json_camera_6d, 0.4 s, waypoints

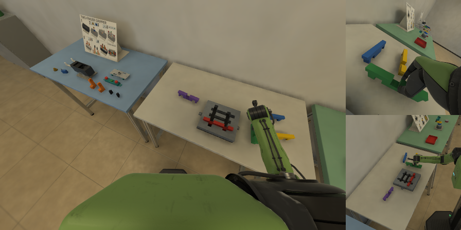R 496 88 682, 6 40 91, 94 28 -18, 7, tips 15 30 124, 15 61 125, 7 44 67, -10 38 59. Base. Camera 1540, 0 -51 -86
{"arm": {"position": [0.496, 0.088, 0.682], "rotation": [0.326, -0.872, 0.364, 0.943, 0.276, -0.183], "gripper": 0.007, "thumb": [0.015, 0.030, 0.124], "index": [0.015, 0.061, 0.125], "middle": [0.007, 0.044, 0.067], "ring": [-0.010, 0.038, 0.059]}, "base": [0.000, 0.000, 0.000]}

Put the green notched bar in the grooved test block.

{"arm": {"position": [0.499, 0.055, 0.637], "rotation": [0.201, -0.916, 0.348, 0.971, 0.140, -0.192], "gripper": 0.000, "thumb": [0.019, 0.059, 0.111], "index": [0.021, 0.032, 0.112], "middle": [0.007, 0.043, 0.067], "ring": [-0.010, 0.038, 0.058]}, "base": [0.000, 0.000, 0.000]}
